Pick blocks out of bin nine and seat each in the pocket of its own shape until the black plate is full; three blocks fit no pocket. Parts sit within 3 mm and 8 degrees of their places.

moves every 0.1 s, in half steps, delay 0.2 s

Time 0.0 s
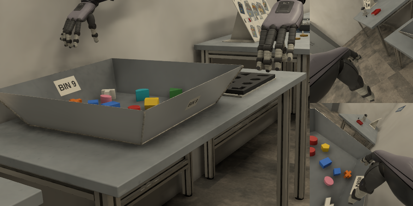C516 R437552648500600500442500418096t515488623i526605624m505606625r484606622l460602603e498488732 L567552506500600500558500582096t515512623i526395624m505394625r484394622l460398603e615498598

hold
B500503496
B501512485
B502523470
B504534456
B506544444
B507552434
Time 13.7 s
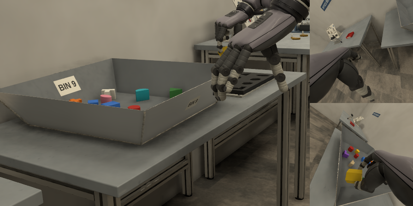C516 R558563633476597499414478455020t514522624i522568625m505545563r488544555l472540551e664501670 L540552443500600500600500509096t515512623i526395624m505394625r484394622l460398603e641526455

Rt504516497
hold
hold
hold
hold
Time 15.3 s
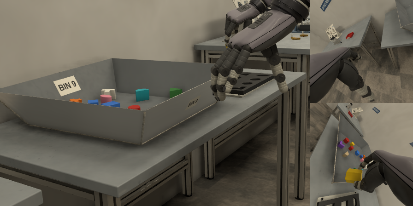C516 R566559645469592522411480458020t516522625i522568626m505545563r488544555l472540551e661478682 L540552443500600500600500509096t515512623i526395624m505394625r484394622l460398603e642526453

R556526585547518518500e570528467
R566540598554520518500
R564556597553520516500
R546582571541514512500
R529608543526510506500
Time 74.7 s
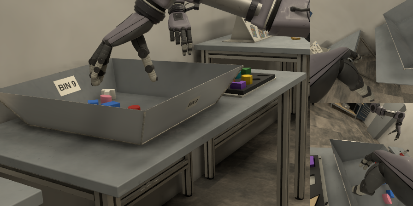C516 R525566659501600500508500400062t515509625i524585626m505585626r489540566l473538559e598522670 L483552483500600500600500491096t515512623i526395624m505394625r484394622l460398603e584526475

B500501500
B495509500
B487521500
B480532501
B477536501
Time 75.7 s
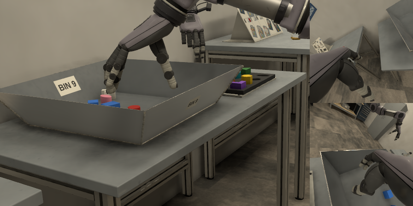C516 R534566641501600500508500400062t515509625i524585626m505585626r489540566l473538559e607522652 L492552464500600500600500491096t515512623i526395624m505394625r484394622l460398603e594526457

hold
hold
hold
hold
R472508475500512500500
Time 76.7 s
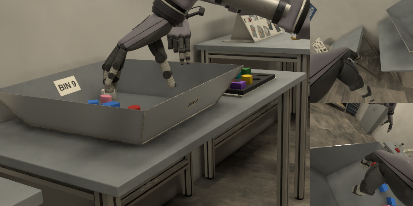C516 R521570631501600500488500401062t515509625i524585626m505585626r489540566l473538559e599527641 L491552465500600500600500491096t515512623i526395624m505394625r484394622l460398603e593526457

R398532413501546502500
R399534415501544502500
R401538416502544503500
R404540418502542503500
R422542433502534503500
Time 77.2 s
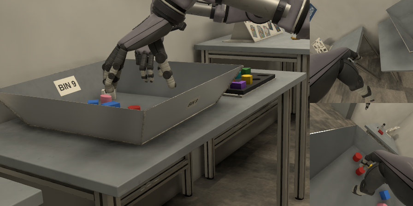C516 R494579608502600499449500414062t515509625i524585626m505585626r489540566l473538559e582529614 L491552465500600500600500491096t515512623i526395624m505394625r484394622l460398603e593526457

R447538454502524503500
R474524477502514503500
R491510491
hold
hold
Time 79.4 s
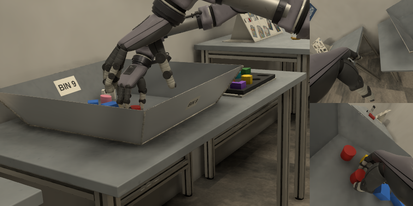C516 R479600596501600500430500428038t515519625i523572626m505571626r489540566l473538559e566520603 L491552465500600500600500491096t515512623i526395624m505394625r484394622l460398603e593526457

Rt500506499i500497499m500497499
Rt501513498i500495499m500495498r500500497l500500498
Rt501517497i500494498m500493497
R500494500r500500497l500500497
R500462500t501516497i499491498m500492497r500500497
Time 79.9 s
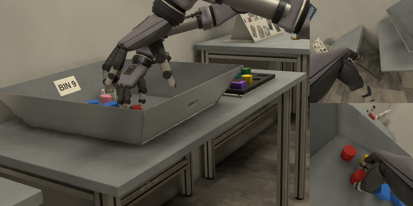C516 R479600596501600500430500428034t515520624i522569626m505569626r489540564l473538558e566520603 L491552465500600500600500491096t515512623i526395624m505394625r484394622l460398603e593526457

R502428503498504501500l500500498
R521406519500514500500t502516497r500500497l500500498
R545398539499526498500
R571412557499540498500r500501497l500501498
R584430573499550498500
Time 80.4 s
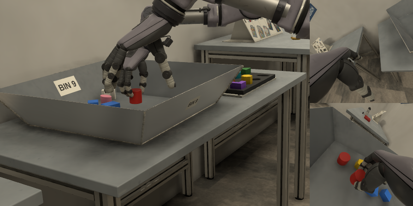C516 R482584598500600500426500433034t515520624i522569626m505569625r489540560l473538555e574525601 L491552465500600500600500491096t515512623i526395624m505394625r484394622l460398603e593526457

R593450578500556497500
R597460583500558497500m500492498r500501498l500501498
R598472582499558498500
R599478584499560498500
R601482585500560497500
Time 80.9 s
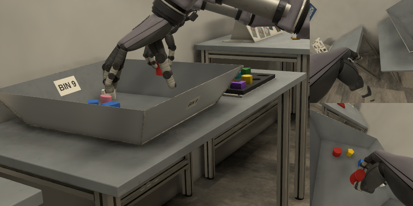C516 R505568618500600499403500475033t515520624i522569626m505568625r488542556l473539552e601535605 L491552465500600500600500491096t515512623i526395624m505394625r484394622l460398603e593526457

R602486587502562499500
R602490587502560499500
R602492587500560500500
R599496586500560500500
R599498584500560497500
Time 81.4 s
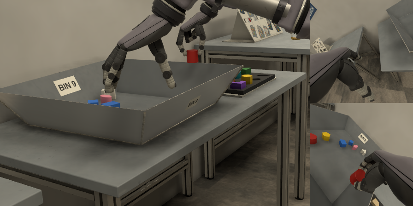C516 R532564640500600499405500531033t515520624i522569626m505568626r488542556l472539551e631534619 L491552465500600500600500491096t515512623i526395624m505394625r484394622l460398603e593526457

R601500585500560497500
R602504587502562499500
R601508585502560499500
R601512585502562499500
R600520588502562499500
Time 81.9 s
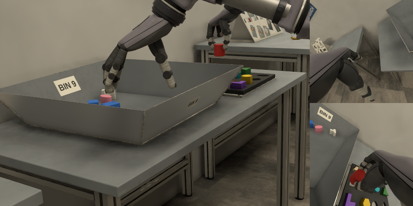C516 R559564663499600498436501577033t515520624i522569626m505568626r488542556l472539551e656516646 L491552465500600500600500491096t515512623i526395624m505394625r484394622l460398603e593526457

R597528583500560500500
R596538582499558498500
R589550576499554498500
R577572566502548499500
R563590551502538499500
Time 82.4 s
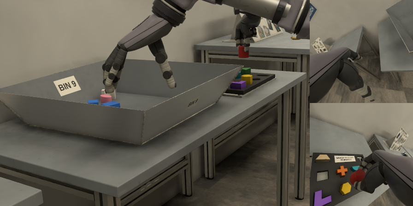C516 R587573688499600498490501599033t515520624i522569626m505568626r488542556l472539551e658480676 L491552465500600500600500491096t515512623i526395624m505394625r484394622l460398603e593526457

R539592526500524500500
R517578513
R503544500500502500500
R500518497
hold
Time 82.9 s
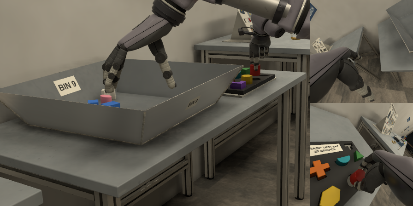C516 R596593695498600499509501600033t515520624i522569626m505568626r488542556l472539551e664499659 L491552465500600500600500491096t515512623i526395624m505394625r484394622l460398603e593526457

hold
hold
hold
R499512498
R499526498498500501500
R500530497
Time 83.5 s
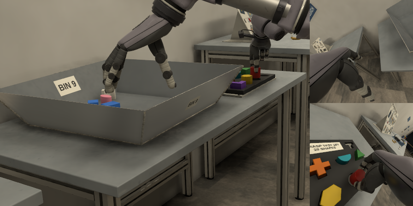C516 R596594695499600499509501600033t515520624i522569626m505568626r488542556l472539551e663503656 L491552465500600500600500491096t515512623i526395624m505394625r484394622l460398603e593526457

R502526499
R500518497
hold
hold
hold
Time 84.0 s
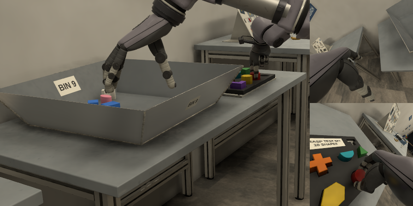C516 R596600695498600499509502600033t515521624i522569626m505568625r488542556l472539551e662507652 L491552465500600500600500491096t515512623i526395624m505394625r484394622l460398603e593526457

R502504499t501508499i500496499m500496499
R502506499t500499500i500499500m500499500
Ri500501500m500501500
Ri500501500
Rt500500499i500501500m500501500
R500496500t500499500i500501500m500501500
R498468501t500495500i500505500m500505500r500500501
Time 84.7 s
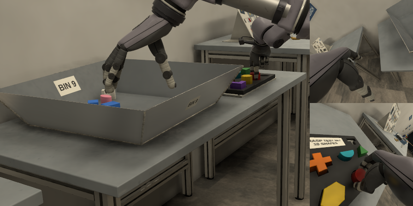C516 R596600695498600498509502600037t515519624i523571626m505570626r488542556l472539551e662508652 L491552465500600500600500491096t515512623i526395624m505394625r484394622l460398603e593526457

R493438500t500493500i501510499m500511499r500499505l500499504
R468422501499506498500t500491500i501511500m500512500r500498506
R436422497499510498500t500491500i501510500m500511500r500498506l500499505
R412426494499512498500t500493500i501507500m500507500r500499505l500499504
R404430493500514497500t500497500r500500504l500499504
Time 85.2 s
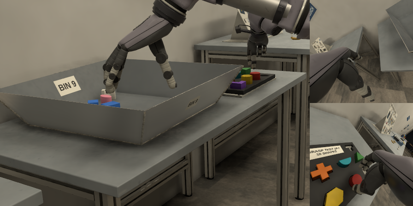C516 R592587695498600498512502599057t515510624i524582626m505582625r489540561l473538555e662499660 L492552465500600500600500491096t515512623i526395624m505394625r484394622l460398603e593526457

R403434496502514499500
R405440494500514500500
R420452496499512498500
R440466496500508497500
R469484498502504499500
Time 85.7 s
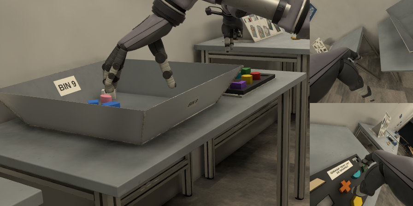C516 R567570693498600498524502597067t515506624i524587625m505587625r489540566l473537559e646508664 L491552465500600500600500491096t515512623i526395624m505394625r484394622l460398603e593526457

hold
R500500500
hold
B501499501
B506497509
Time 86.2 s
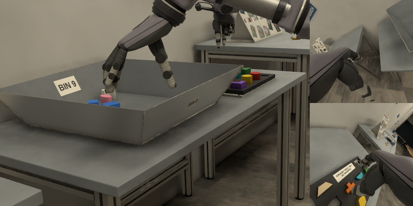C516 R561566693499600499527501596067t515506624i524587625m505587625r489540566l473537559e637515660 L491552465500600500600500491096t515512623i526395624m505394625r484394622l460398603e593526457

B516492525
B528488543
B537484556
B543482563
B545481567
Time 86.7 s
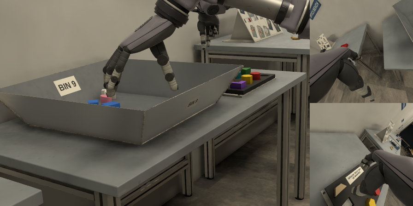C516 R541566691499600499518501598067t515506624i524587625m505587625r489540566l473537559e624515664 L492552458500600500600500500096t515512623i526395624m505394625r484394622l460398603e594526459

B543482565
B536484556
B528488542
B517492527
hold
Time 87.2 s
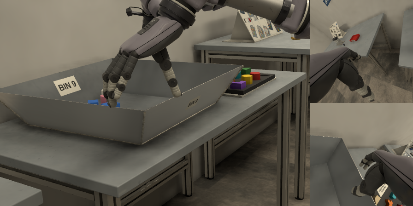C516 R489566679500600499495501600067t515506624i524587625m505587625r489540566l473537559e575515671 L494552441500600500597500523096t515512623i526395624m505394625r484394622l460398603e594526465

hold
hold
hold
hold
hold
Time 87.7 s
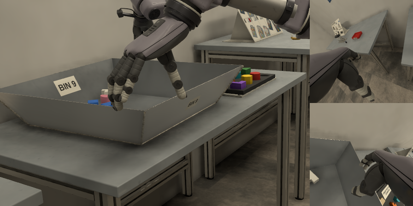C516 R483567677500600499492501600067t515506624i524587625m505587625r489540566l473537559e566515672 L495552439500600500597500526096t515512623i526395624m505394625r484394622l460398603e594526467

hold
hold
R472514488500504500500
R441530476500510500500
R415544460500514500500
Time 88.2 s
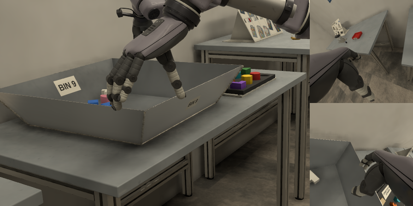C516 R483567677500600499493501600067t515506624i524587625m505587625r489540566l473537559e566515672 L495552439500600500597500526096t515512623i526395624m505394625r484394622l460398603e594526467

R404552456503516500500
R401560455503516500500
R407562456503514500500
R428558465503510500500
R451552476501508502500
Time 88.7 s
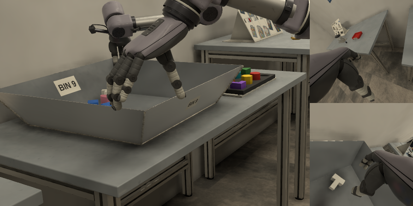C516 R460580667500600499506501600067t515506624i524587625m505587625r489540566l473537559e543529643 L495552439500600500597500526096t515512623i526395624m505394625r484394622l460398603e593526467

R477532489501504502500
hold
hold
hold
R500528503t500502500i500498500m500498500
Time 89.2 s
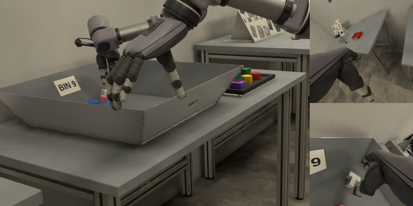C516 R451589662500600500511500599067t515506624i524587625m505587625r489540566l473537559e529527631 L495552439500600500597500526096t515512623i526395624m505394625r484394622l460398603e593526467

R500556503t500506500i499495500m500495500
R501562502m500495500
R502552499t500505500i500495500m500495500
R500528500t500504500i500495500m500495500
R500510500t500504500i500495500m500495500
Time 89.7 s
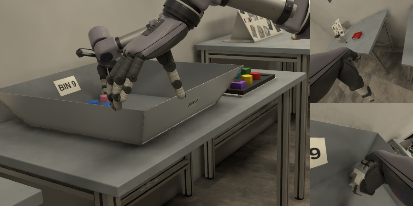C516 R451599663500600500511500599057t515511624i524583625m505583625r489540566l473537559e527526628 L495552439500600500597500526096t515512623i526395624m505394625r484394622l460398603e593526467

Rt500504500i500495500m500495500
Rt500504500i500495500m500495500
Rt500504500i500495500m500495500
Rt500504500i500495500m500495500
Rt500504500i500495500m500495500
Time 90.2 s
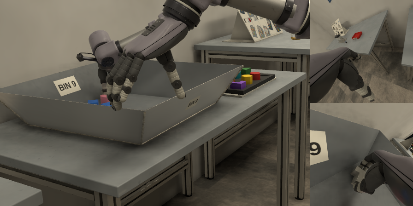C516 R451601663500600500511500599043t515517624i523575625m505575625r489540566l473537559e525526627 L495552439500600500597500526096t515512623i526395624m505394625r484394622l460398603e593526467

Rt500500499i500499500m500499500
Rt500506499i500498499m500498499l500500499
Rt501512498i500496499m500496498r500500497l500500498
R500494500t501516498i500494499m500493498l500500497
R500468500r500500497
R500440500500496500500i499492499m500492498r500500497l500500498
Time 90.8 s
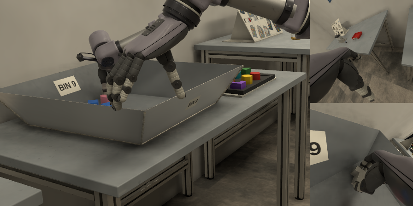C516 R451601663500600500511500599038t515519624i523572625m505572625r489540565l473537558e525526627 L495552439500600500597500526096t515512623i526395624m505394625r484394622l460398603e594526467

R503418498500476500500l500500498
R510410493500454500500r500500497l500500498
R515414489500442500500
R515420489499438498500r500501497l500501498
R512424489499438498500
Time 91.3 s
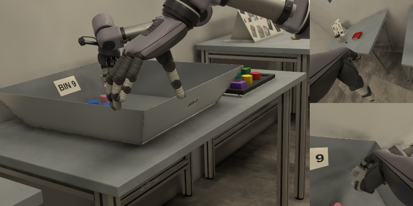C516 R452585662499600500493500600037t515519624i523572626m505571625r489540560l473537555e536529634 L495552439500600500597500526096t515512623i526395624m505394625r484394622l460398603e594526466

R512430489500440500500
R510444490500450500500t501515497r500501499l500501498
R507458493500462500500
R502476496499480498500
Rr500501499l500501499
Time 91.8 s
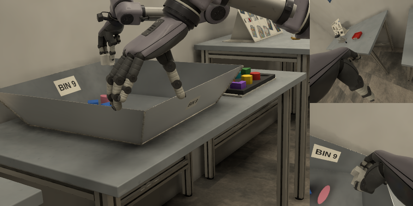C516 R455566659500600500444499583037t515519624i523571626m505571625r488541557l473539552e551528649 L495552439500600500597500526096t515512623i526395624m505394625r484394622l460398603e594526466

hold
hold
B499500499
B494497492
B486493480
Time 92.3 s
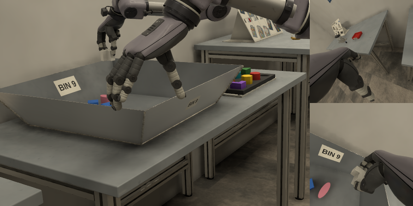C516 R456563658500600500437500577037t515519624i523572626m505571625r488543556l472540551e552527652 L495552439500600500597500526096t515512623i526395624m505394625r484394622l460398603e594526467

B475488464
B465483451
B457479441
B452477433
B448477428
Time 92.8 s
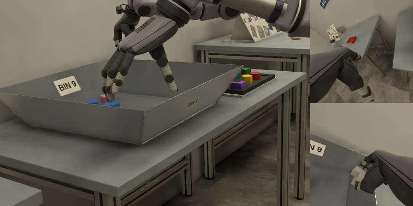C516 R473563677500600500444500583037t515519624i523572626m505571625r488543556l472540551e569527662 L491552455500600500599500516096t515512623i526395624m505394625r484394622l460398603e592526473

B447477426
B449477429
B453479434
R496500498501500502500 B458481441
B466484451
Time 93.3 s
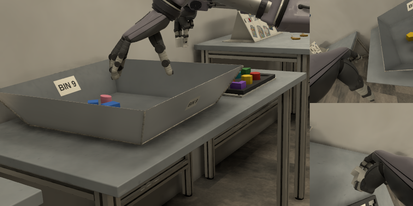C516 R533563721500600500468501595037t515519624i523572626m505571625r488543556l472540551e620527681 L492552502500600500599500490096t515512623i526395624m505394625r484394622l460398603e593526493

B476488466
B486493480
hold
hold
hold
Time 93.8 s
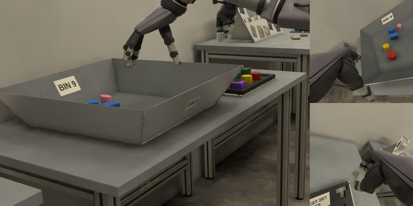C516 R573563739499600500483500599037t515519624i523572626m505571625r488543556l472540551e653526686 L498552529500600500597500474096t515512623i526395624m505394625r484394622l460398603e596526504

hold
hold
R504520495500480500500
R505544489500458500500
R511562487500444500500
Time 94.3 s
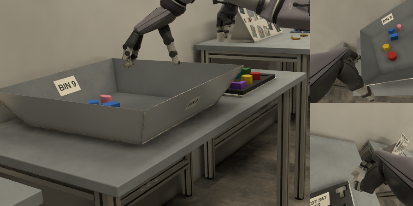C516 R572563739500600500484500599037t515519624i523572626m505571625r488543556l472540551e653527686 L497552529500600500597500474096t515512623i526395624m505394625r484394622l460398603e596526504

R511574485500434500500
R510580483498432501500
R513584483498432501500
R511580487500448500500
R507572493501464502500
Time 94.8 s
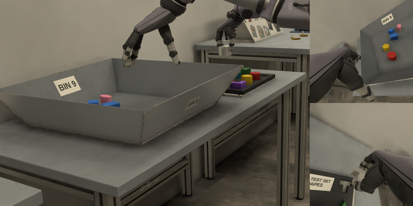C516 R574582735501600499433501574037t515519624i523572626m505571625r488543556l472540551e667524686 L497552529500600500597500474096t515512623i526395624m505394625r484394622l460398603e596526504

R501542494500482503500
R502516499
hold
hold
hold
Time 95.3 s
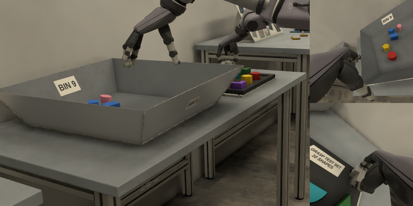C516 R575594733500600500418500557037t515519624i523572626m505571625r488543556l472540551e666525684 L497552529500600500597500474096t515512623i526395624m505394625r484394622l460398603e596526504

hold
hold
R499500498
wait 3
R500506500
R499514498498500501500
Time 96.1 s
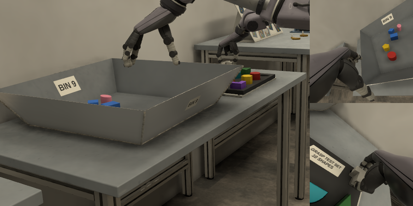C516 R575594733500600500418500557037t515519624i523572626m505571625r488543556l472540551e666525684 L497552529500600500597500474096t515512623i526395624m505394625r484394622l460398603e596526504

R499518498
R500520500
R498520501
R498520501
R500512500
